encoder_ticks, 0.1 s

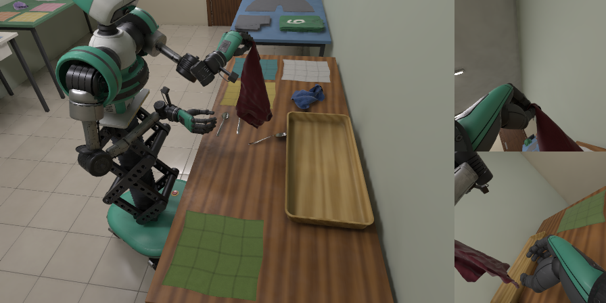R joints -4 20 -55 125 100 77 -16, 396 -55 985, 94 33 -5, 34 -94 0, 35, tips 15 22 124, 21 72 125, 4 72 125, -13 72 122, -27 74 109. L joints 67 -17 -57 72 106 115 -129, 535 9 1250, 50 78 -38, -21 -31 -93, 0, tips 18 -51 120, 16 -61 126, 5 -48 122, -13 -49 122, -27 -51 110. Torso joints 293. Base. Camera 626 -1031 1680, -13 74 -66, 99 15 -3
1997,2278,1419,3472,3181,2923,1866,35,15,22,124,21,72,125,4,72,125,-13,72,122,-27,74,109,2813,1856,1401,2865,3252,3359,585,0,18,-51,120,16,-61,126,5,-48,122,-13,-49,122,-27,-51,110,293,0,0,2048

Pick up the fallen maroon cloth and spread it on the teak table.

1997,2278,1419,3470,3181,2923,1867,35,15,22,124,21,72,125,4,71,125,-13,72,122,-27,73,109,2810,1837,1418,2840,3224,3357,584,0,19,-70,109,19,-38,117,4,-45,121,-13,-49,122,-27,-51,110,294,0,0,2048
